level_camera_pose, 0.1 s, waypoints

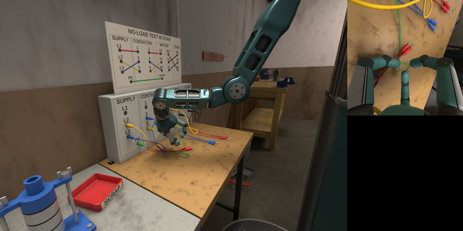R 15 319 698, 49 85 19, 70 -26 -66, 25, tips 0 -21 137, 18 10 136, -18 10 136. Base. Camera 381, -1 27 96, 100 4 0
R504580425549585519570474434025t500500500i500500500m500500500 B500500500

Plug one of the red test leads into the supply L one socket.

R509584427550585519570474433040t500492500i507504500m493504500
